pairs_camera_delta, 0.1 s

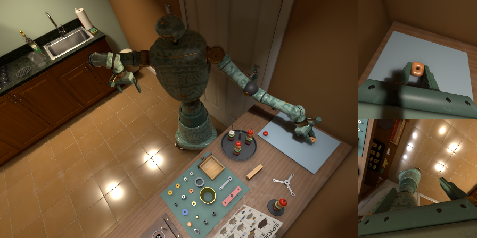R -287 -168 1063, 19 57 80, -97 -3 24, 110. L 798 123 1082, 60 77 20, -72 64 -29, 31. Base. Camera 1980, -19 -57 -80

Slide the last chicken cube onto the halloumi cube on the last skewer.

R: position x=+0 y=+0 z=+0 | L: position x=-4 y=-11 z=-14 rotation rx=+0.1 ry=+0.1 rz=+0.2 grip=-2 | base forward=+0 left=+0 turn_left=+0.0
